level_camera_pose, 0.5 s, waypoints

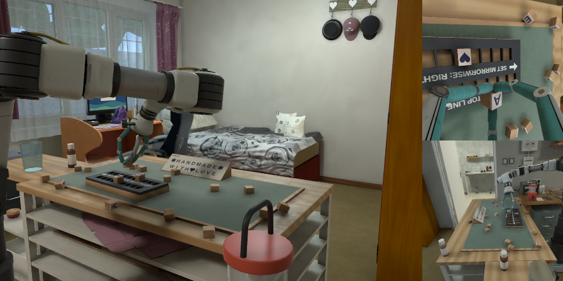R -317 294 1256, -47 84 25, -26 -41 88, 20, tips 0 -6 200, 6 4 200, -31 18 202. Base. Camera 398, 0 17 99, 100 0 0
R421574564453584525474459588020t500500500i500500500m500500500 B500500500

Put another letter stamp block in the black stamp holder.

R418576566451583525479461590016t500501500i499499500m503498500
